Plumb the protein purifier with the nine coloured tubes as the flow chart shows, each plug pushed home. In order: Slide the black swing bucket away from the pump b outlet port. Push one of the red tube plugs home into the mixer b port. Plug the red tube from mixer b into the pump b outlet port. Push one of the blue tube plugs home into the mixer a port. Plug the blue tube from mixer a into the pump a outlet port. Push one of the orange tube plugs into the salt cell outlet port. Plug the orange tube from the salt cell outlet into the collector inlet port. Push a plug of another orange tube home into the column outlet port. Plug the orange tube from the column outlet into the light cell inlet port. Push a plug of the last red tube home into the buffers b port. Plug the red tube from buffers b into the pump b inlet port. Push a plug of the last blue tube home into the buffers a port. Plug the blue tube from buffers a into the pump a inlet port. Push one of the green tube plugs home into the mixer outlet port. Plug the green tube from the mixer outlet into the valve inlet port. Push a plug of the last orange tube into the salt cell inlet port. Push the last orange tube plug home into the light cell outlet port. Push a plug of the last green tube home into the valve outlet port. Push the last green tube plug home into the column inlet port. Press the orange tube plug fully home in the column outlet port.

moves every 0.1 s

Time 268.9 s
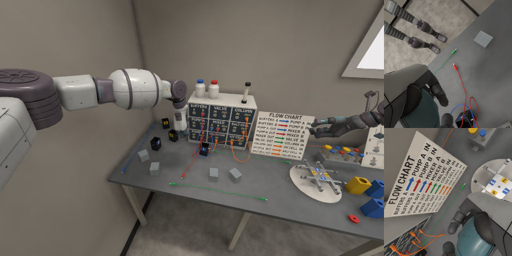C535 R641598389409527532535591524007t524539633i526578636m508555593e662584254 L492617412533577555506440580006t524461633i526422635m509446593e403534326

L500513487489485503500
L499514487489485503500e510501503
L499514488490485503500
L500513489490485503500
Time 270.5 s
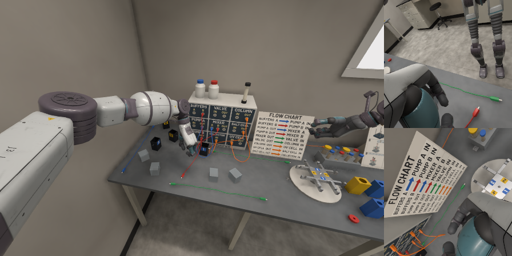C535 R641598390409527532535591523007t524539633i526578636m508555593e662584254 L490644393486599508435484575006t524461633i526422635m509446593e418550331

L499520497490485502500
L499520498490485503500
L499520499490485503500
L499520500490484503500
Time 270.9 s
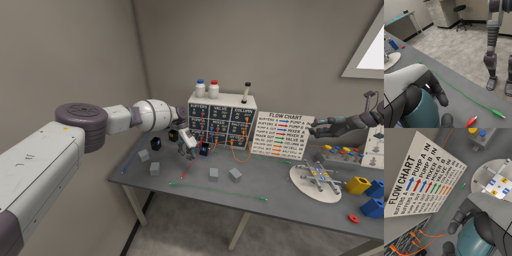C535 R641598390409527532535591524007t524539633i526578636m508555593e662584254 L490653391482598487418493557006t524461633i526422635m509446593e423559332

L499521500490484503500
L499521500490485502500
L499521501491485502500
L498521501491484503500
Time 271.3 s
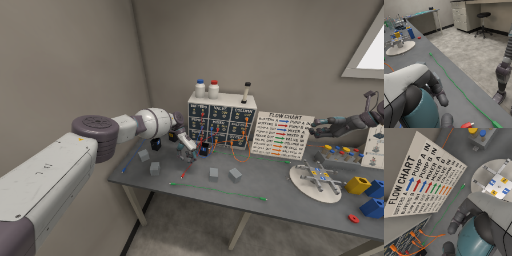C535 R641598390409527532535591523007t524539633i526578636m508555593e662584254 L489662390484594469407497538006t524461633i526422635m509446593e428569331

L499521501490484503500
L499521501491486503500
L499524501494490502500
L500525501497495501500
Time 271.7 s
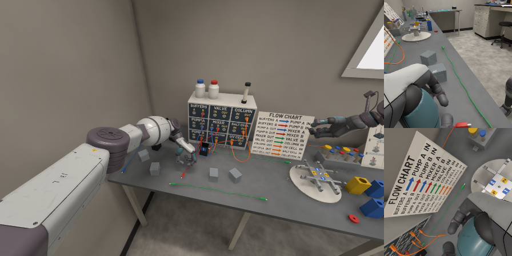C535 R641598390409527532535591524007t524539633i526578636m508555593e662584254 L489671390488588454402496519006t524461633i526422635m509446593e434579330

L500523500
L501517500
L500509500
hold
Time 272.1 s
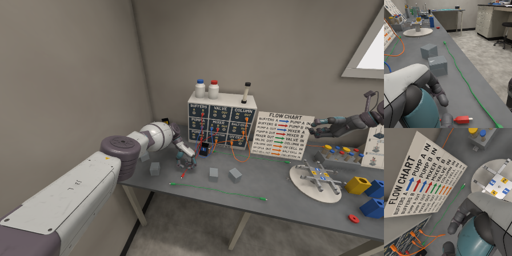C535 R641598390409527532535591524007t524539633i526578636m508555593e662584254 L489678390489587453402497517006t524461633i526422635m509446593e441585328

hold
hold
L495508494504504499500
L492516488507508498500
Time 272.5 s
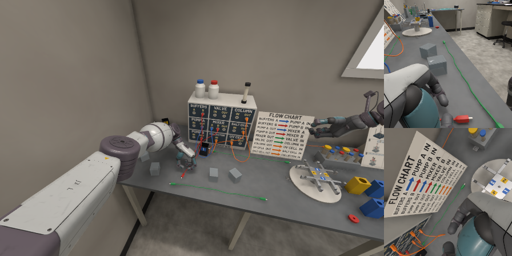C535 R641598390409527532535591524007t524539633i526578636m508555593e662584254 L489679390488588454402496518006t524461633i526422635m509446593e439584328

L493517490505507498500
L497514496
L500510500
L501507501
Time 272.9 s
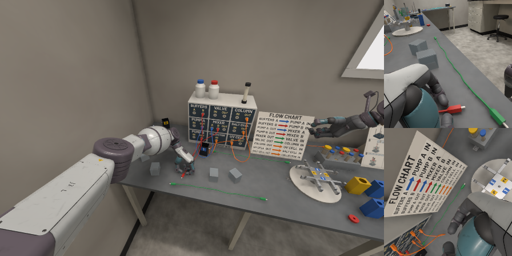C535 R641598390409527532535591524007t524539633i526578636m508555593e662584254 L486686387487591460403497525006t524461633i526423635m509446593e436586328

hold
Lt500500501
hold
Lt499498501i500503501
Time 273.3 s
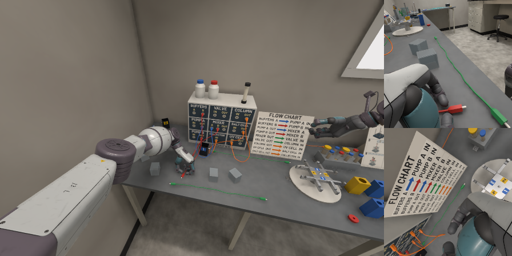C535 R641598390409527532535591524007t524539633i526578636m508555593e662584255 L487686387487591460403497525006t525460633i526423635m509446593e437587328

L500503499t500496500i501504500
Li501505500
L500503499500500500500t500496500i501505500
Li500504501
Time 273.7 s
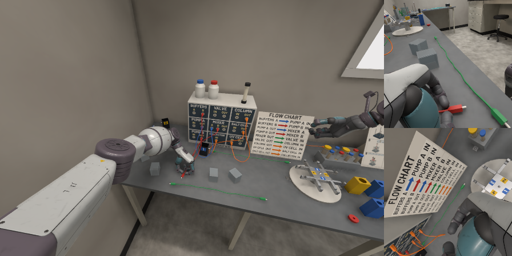C535 R641598390409527532535591524007t524539633i526578636m508555593e662584255 L487686387487591460403497525000t525457633i527428635m509446593e437587328

Li500504501
Lt499497500i500505500
Lt499497500i500505500
Lt499496501i500505500
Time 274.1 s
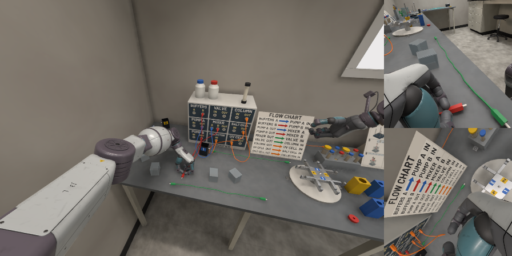C535 R641598390409527532535591524007t524539633i526578636m508555593e662584255 L487686387487591460403497525000t525455633i528433635m509446593e436587328

Lt499501501i500501500
Lt501491496i502509495m500500498
Lt502482490i504518488m500501496
Lt503476486i505523484
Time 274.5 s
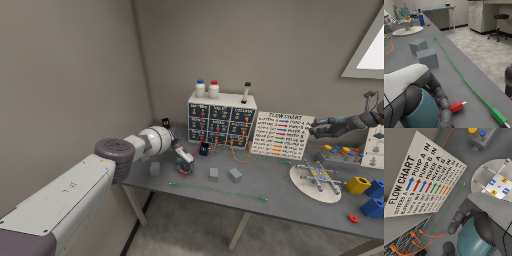C535 R641598390409527532535591524007t524539633i526578636m508555593e662584254 L486686387487591460403497525000t525453632i528436634m509446591e436587328

Lm500500496
L500500499t503477486m500500496
L500495499m500500496
L500489500t503479488i504519487m500500496
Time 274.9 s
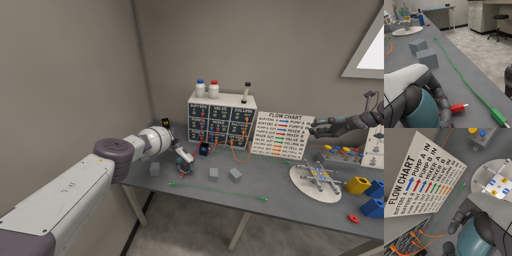C535 R641598390409527532535591524007t524539633i526578636m508555593e662584254 L486686387487591460403497525000t525452632i528437634m509446587e435586328

L500482500t502482490i503516489m500500496e487483504
L500478500t502485493i503513492m500500496
L500474500t501489494i502510494m500500496
L500479499t500491496i501508496m500499497
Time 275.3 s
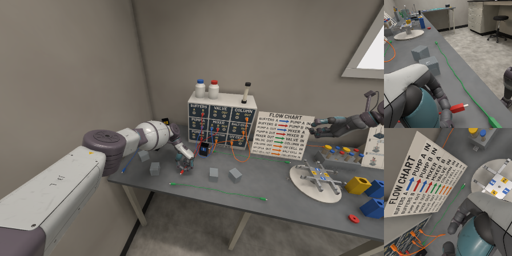C535 R641598390409527532535591524007t524539633i526578636m508555593e662584254 L487676387487591460403497525000t525453633i528436635m509446581e429578329

L500490499t500493497i501506497m500498499
Lt500496498i501504498m500499502
L500501500t500495497m500500504
Lt501494497i501505497m500501504
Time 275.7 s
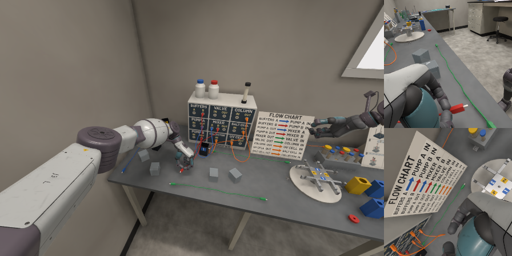C535 R641598390409527532535591524007t524539633i526578636m508555593e662584254 L487674387487591460403497525000t524454634i528436636m509445581e427576329

Lt501493497
L500500500i501506496
L500493500501502500500t501492496i501507496
L500483499502505499500
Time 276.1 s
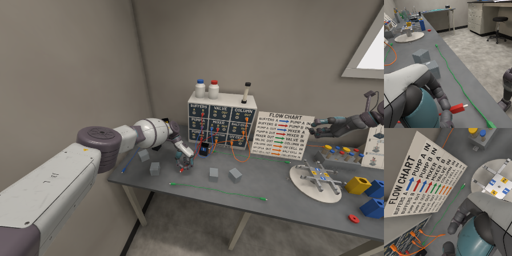C535 R641598390409527532535591524007t524539633i526578636m508555593e662584254 L487674387487591460403497525000t524454634i528436636m509446584e427576330

L499480499504509499500t501491495m500500499
L499487498506513499500i502508495
L499491497507516498500t501490495i502509495
L497491496508518498500t501492496i502507496m500499499
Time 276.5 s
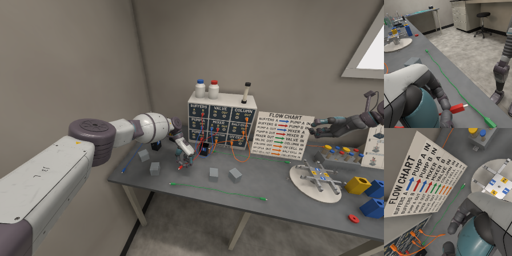C535 R641598390409527532535591524007t524539633i526578636m508555593e662584254 L486667386483594471410496543000t524453634i529436636m509446583e424569330

L495490497508518498500t500495497i500504497m500499500
L494490496507517499500m500500502
L493489495507517499500m500501503
L492488495508517498500m500501503
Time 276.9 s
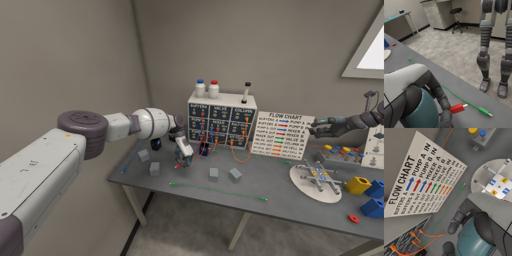C535 R641598390409527532535591524007t524539633i526578636m508555593e662584254 L483662386479597487424492564000t524454634i528435635m509446585e420562331

L491489495508517498500
L489489495507517498500i501505498m500500502e486480499
L489487495507517498500e486479498
L487487495507517499500
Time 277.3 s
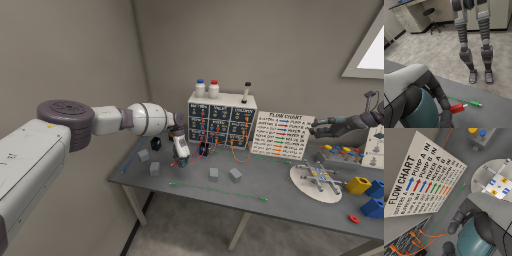C535 R641598389409527532535591524007t524539633i526578636m508555593e662584254 L479657384481598504442486580000t524454634i528436635m509446587e413554330

L487487498508518499500
L486489502507517498500
L488490508507517498500
L490494513507517498500
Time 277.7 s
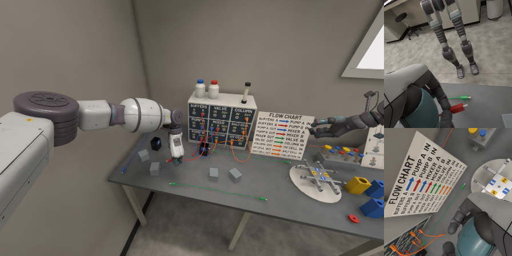C535 R641598390409527532535591524007t524539633i526578636m508555593e662584254 L474652386487597519464477590000t524454634i528436636m509446587e407548328

L493497517508517499500
L494499520508517499500
L496501520508517499500
L497503521508517498500
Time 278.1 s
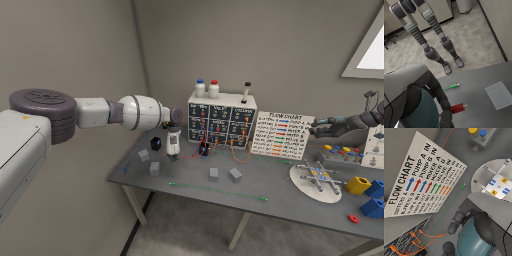C535 R641598390409527532535591524007t524539633i526578636m508555593e662584254 L471651393495595531484469594000t524454634i528436636m509446587e407547328

L498504521508517498500
L499504522508517498500
L500505523509517499500
L500506524509517499500
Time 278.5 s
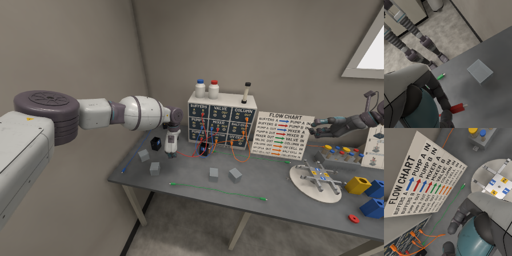C535 R641598390409527532535591524007t524539633i526578636m508555593e662584254 L471653404509590542510457590000t524454634i528436636m509446587e408548328

L500506524509517498500m500500501
L501507524508517498500
L501507525508517498500
L503509525509517498500e505505502
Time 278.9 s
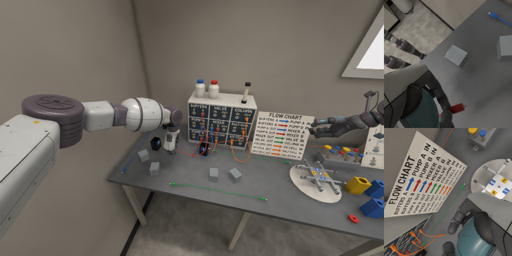C535 R641598390409527532535591524007t524539633i526578636m508555593e662584254 L472656415523585548530447579000t524454634i528436636m509446588e410551329

L505509525509517498500
L507509525509517498500
L508510524509517498500
L511513523509517498500
